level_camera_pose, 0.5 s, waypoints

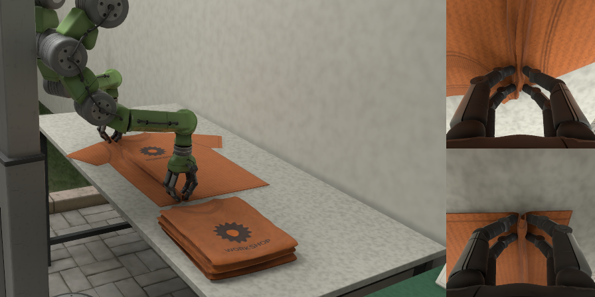R -82 758 1621, 0 100 0, -83 0 -55, 14, tips 18 -13 147, 18 17 146, -18 16 146, -18 -15 146. L -415 758 2125, 0 100 1, -83 1 -55, 10, tips 18 9 147, 18 -17 147, -18 -16 147, -18 10 147. Base. Camera 775, 3 34 94, 100 -8 0
R479690655500600500417500445014t500500500i500500500m500500500r500500500 L396689781500600501417501445010t500500500i500500500m500500500r500500500 B500500500

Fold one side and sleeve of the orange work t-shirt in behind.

R479690655500600500417500445000t500509500i500492501m500491500r500509500 L396690781500600500417500445000t500496499i500504499m500505499r500491499
